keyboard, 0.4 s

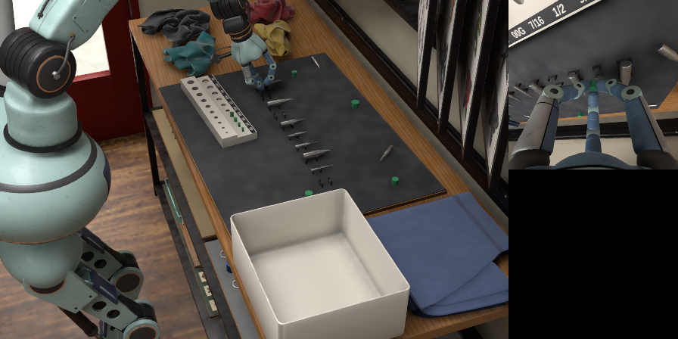R -14 1078 1743, 32 95 1, 42 -16 89, 10, tips 0 -14 146, 11 7 146, -10 6 145. Base. Camera 1151, -2 62 78, 100 3 0

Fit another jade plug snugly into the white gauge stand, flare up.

> a65 f1 s54 e3 j1 x3
